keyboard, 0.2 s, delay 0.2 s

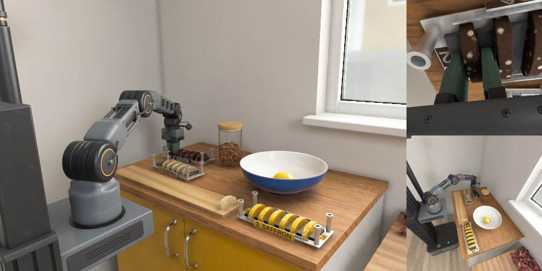R -153 429 1455, 0 100 0, 80 0 -60, 19. Base. Camera 1362, -1 24 97, 100 3 0

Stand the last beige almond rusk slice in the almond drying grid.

> r12
